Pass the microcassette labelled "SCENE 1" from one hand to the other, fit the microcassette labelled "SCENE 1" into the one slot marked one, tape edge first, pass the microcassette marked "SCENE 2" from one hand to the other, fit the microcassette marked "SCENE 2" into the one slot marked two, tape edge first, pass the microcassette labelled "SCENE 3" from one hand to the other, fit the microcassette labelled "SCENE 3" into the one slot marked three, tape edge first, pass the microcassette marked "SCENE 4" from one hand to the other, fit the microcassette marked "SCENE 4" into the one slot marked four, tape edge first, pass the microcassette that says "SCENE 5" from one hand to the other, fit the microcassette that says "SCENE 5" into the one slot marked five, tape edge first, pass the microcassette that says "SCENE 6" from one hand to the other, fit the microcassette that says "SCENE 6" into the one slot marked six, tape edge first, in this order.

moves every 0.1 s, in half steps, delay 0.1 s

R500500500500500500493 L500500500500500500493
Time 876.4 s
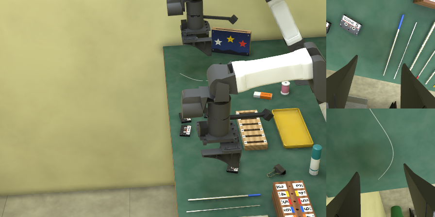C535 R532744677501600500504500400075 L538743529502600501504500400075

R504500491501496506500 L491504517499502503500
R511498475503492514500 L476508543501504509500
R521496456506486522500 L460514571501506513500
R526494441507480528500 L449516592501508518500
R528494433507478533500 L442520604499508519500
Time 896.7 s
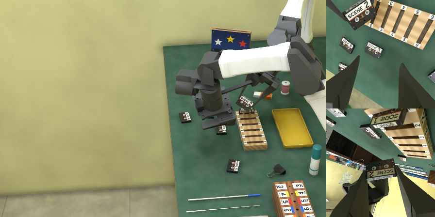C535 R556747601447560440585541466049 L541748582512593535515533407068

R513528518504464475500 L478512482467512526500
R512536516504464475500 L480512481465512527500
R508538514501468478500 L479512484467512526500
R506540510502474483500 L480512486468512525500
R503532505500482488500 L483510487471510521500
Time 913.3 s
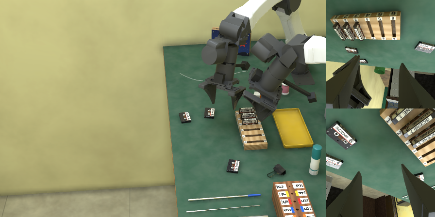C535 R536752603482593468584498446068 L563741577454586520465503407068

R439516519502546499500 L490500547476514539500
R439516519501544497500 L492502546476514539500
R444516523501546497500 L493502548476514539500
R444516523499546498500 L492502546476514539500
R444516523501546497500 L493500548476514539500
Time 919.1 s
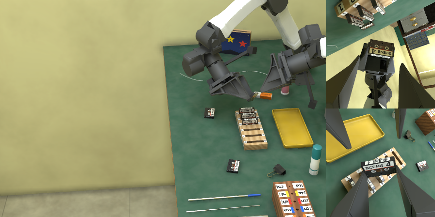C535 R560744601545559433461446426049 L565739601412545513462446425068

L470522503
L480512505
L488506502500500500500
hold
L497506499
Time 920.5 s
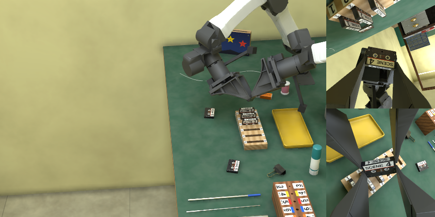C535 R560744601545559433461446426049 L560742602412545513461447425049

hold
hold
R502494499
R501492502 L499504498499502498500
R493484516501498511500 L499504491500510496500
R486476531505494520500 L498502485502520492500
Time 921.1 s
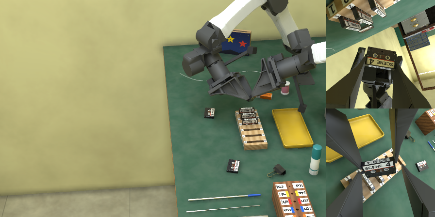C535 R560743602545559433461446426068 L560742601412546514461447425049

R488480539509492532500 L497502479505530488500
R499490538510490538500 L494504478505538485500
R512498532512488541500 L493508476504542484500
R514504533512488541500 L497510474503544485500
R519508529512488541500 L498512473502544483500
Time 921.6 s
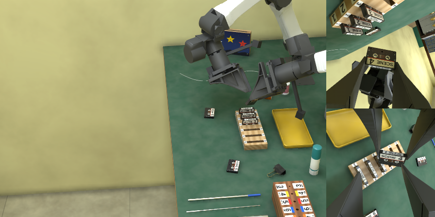C535 R559741609533573440479444420068 L559744597423554535439453436049

R519512526513488543500 L502516471502544483500
R521512525511488544500 L500518472503542482500
R521512525511488544500 L500520472503542482500
R521510525510488542500 L499522475503544482500
R519510521509490541500 L498526476502544480500
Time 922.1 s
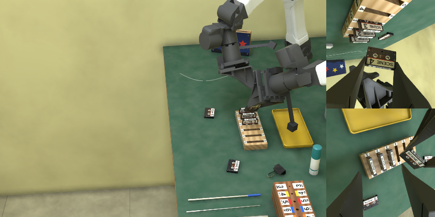C535 R564744614513585450503449414068 L559747591446562557416464459049

R517510518508492534500 L499532478502544483500
R512508514508494526500 L501538481502540483500
R507506508504496516500 L501538486503534485500
R505502504 L501536490503526489500
L499524494503516494500
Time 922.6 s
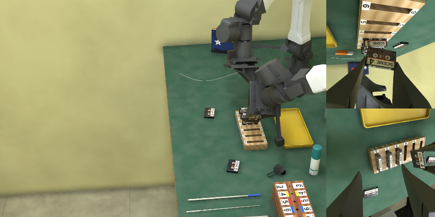C535 R567745617498589455517456412068 L559755587473567569404476486049

hold
hold
hold
L503512501
L505520501497500499500
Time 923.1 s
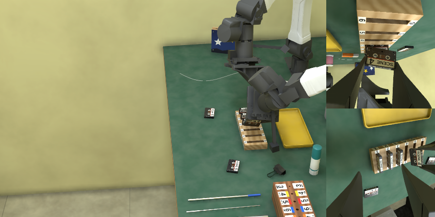C535 R567745617498589455517456412068 L559757587477566571403477490049

L506526499
L506524499497500499500
L504514500496502500500
L504504500491502501500
L506506499482502497500
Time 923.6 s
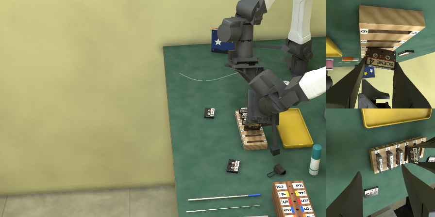C535 R567745617498589455517456412068 L559760587477567570403477491049

L507510500475502493500
L507512500472502488500
L507514500473502485500
L505516501473502481500
L504520502474502475500
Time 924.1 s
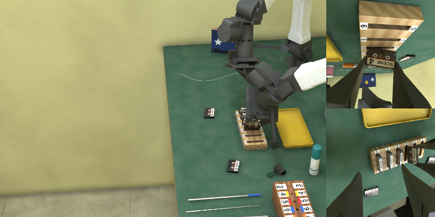C535 R567745617498589455517456412068 L559760588481578560402480495049

L501526502480502470500
L499532498486500467500
L501536497491500473500
L502540496
hold
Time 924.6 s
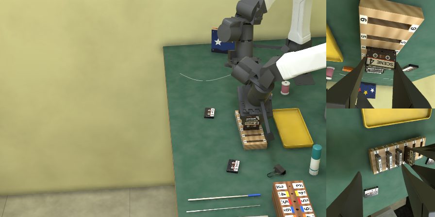C535 R567745617498589455517456412068 L558761589495585553400496497049

L506534490492500491500
L507534489
hold
hold
L510506490499498498500
L508482493508498507500
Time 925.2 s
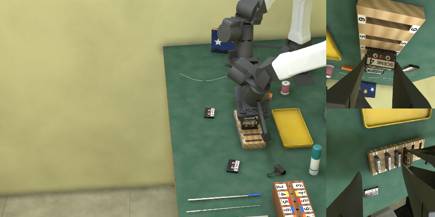C535 R567745617498589455517456412068 L557761590495584554400496497049

L509476495518496515500
L506478494525496523500
L502484496528496525500
L501490497527496524500
L501494497523496519500
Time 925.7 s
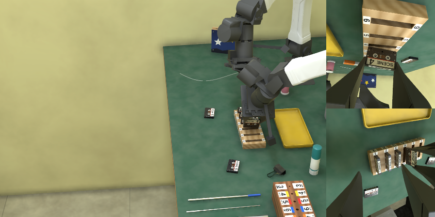C535 R567745617498589455517456412068 L558758589484574565401485493049

L502498496517498513500
L502500496509498508500
hold
hold
hold
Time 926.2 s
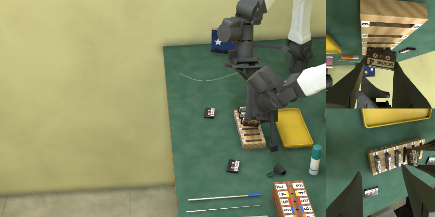C535 R567745617498589455517456412068 L559758589478567571403478490049

L501512497503500501500
L501522495
L504518495498502501500
L503506498493502500500
L505506497483500498500
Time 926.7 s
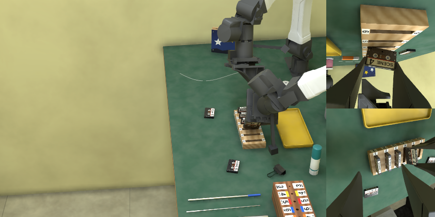C535 R567745617498589455517456412068 L559760589478566572403477491049

L505508497475500493500
L504510500472500491500
L504512500470502485500
L504516500473502481500
L502518499474502475500
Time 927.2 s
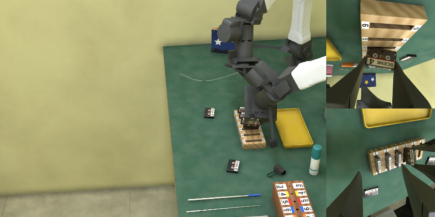C535 R567745617498589455517456412068 L559760590483578560402481496049

L499522498481500471500
L496522500488500470500
L497522502493500476500
L498520501497500483500
L498514501
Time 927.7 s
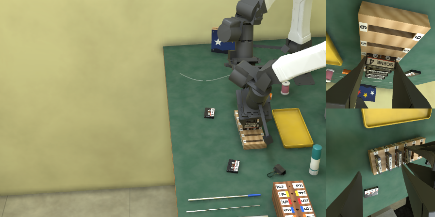C535 R567745617498589455517456412068 L558764590497585553400498497049

hold
hold
L500510500499500498512
hold
hold
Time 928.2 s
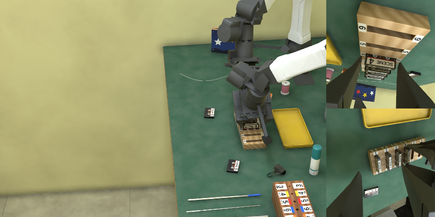C535 R567745617498589455517456412068 L558764590497585553400499497061

hold
L501506497
L502482499499500498500
R499498498500498504500 L502454499498498501500
R498498492502496512500 L492432491498490501500
R498498485505496520500 L482426480496480500507
R496498477508492530500 L479442471493472495500
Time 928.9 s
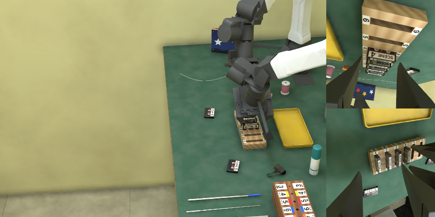C535 R567745616496590456520457412068 L558758589496585552400499494061

R497498474510490538500 L477466460489464493500
R496500472512490541500 L478484453488460491500
R498498471512490541500 L478494453487458489500
R497498470512488541500 L476498454488458491500
R497498470512488541500 L474504455488458491500
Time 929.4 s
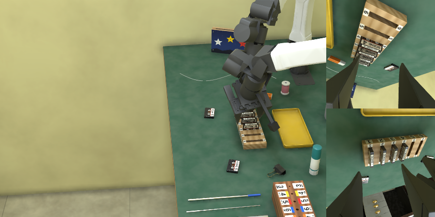C535 R566745611474589462536473411068 L553752581489590542406504467068

R497500470512488541500 L476508454488458491500
R495502471512488541500 L476510454487458489500
R495500471512488541500 L478510453487458489500
R494500469512488541500 L478512453487458489500
R496502468515488542500 L479514452488458491500
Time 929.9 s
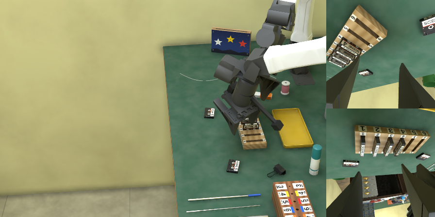C535 R565745605451581467548494413068 L548754571484594530420506440068

R496502468515488542500 L479516452486458492500
R497502470515488542500 L479516452486458492500
R497500470512488541500 L479518452487458489500
R497500470512488541500 L478522453487458489500
R497498470512488541500 L479524455488458491500
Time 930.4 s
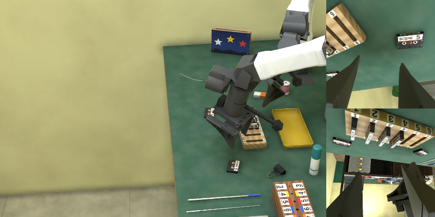C535 R564745598431565469554518418068 L544758561484598515443503418068

R497498470513488543500 L477530456488458491500
R497498470513488543500 L478532457488460491500
R497500470513488543500 L480532465489468493500
R497500470513488539500 L487528473493476495500
R498498476512490532500 L491518484496486498500
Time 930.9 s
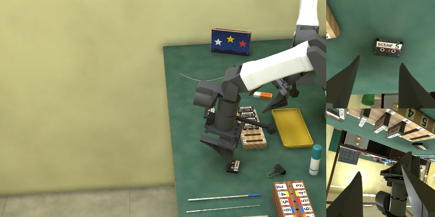C535 R563744591416544468551542425068 L539764552488599502468498405068

R499498482508494526500 L493508492
R499498491504496516500
R500502496 L496502498498498501500
hold
hold
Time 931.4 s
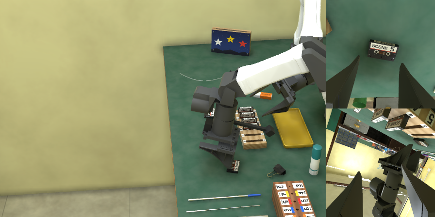C535 R562743588412533466547552429068 L539765551488599501472497404068

L499522498
L502540499501500497500
L503542498
L503530501
L501516497500500500500
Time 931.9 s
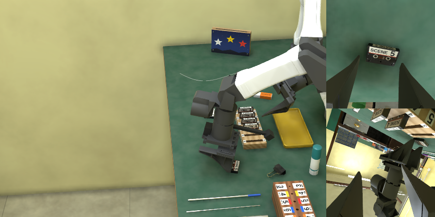C535 R562743588412533466548552429068 L539770551489599501472498404068

hold
hold
L503506501499500498476
hold
hold
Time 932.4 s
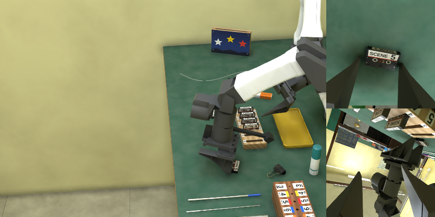C535 R562743588412533466548552429068 L539771551488599501471497404049

hold
hold
L502504499500500500494
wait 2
L503484505508494493500
L503464510514486488500
L505446520521480481500
L509440527524478477500
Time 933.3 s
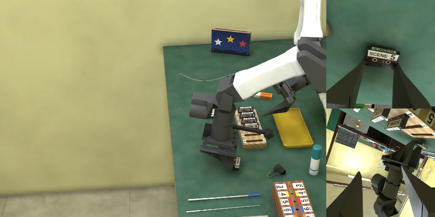C535 R562743588412533466548552429068 L540766553494600507478505403049

L513444534526476473500
L517452538528476472500
L517460546528476472500
L518466552529476474500
L516470556527476475500
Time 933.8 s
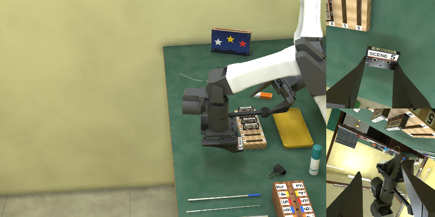C535 R562743588412533466548552429068 L543756562511596527497527404049

L517474557526476473500
L517480557528476472500
L520484560528476472500
L521484562529476474500
L525486564529476474500
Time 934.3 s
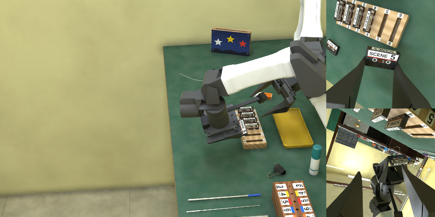C535 R562743588412533466548552429068 L547751574521585548520544413049

L525488564526476473500
L524488562526478476500
R501500502 L518488552521482481500
R499496503501502502500 L516490539517486486500
L508492523511492491500
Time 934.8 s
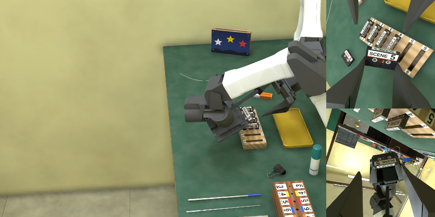C535 R562743588412533466547552429068 L552750586526571565541553426049

hold
hold
L503496505
R496498498
R473506485
R454512471497500499500
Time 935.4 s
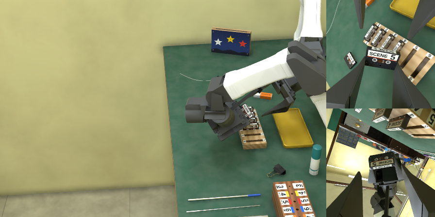C535 R562743589412533467547553429068 L552750587526570567543554427049

R450516473
R465512483500500500476
R483506491
hold
hold
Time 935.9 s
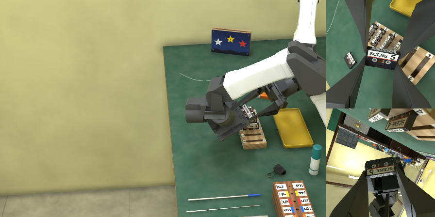C535 R555745585412533467546553429049 L552750587526570567543554427049

hold
R496502493499500498494
hold
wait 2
L506494503502500499519
hold
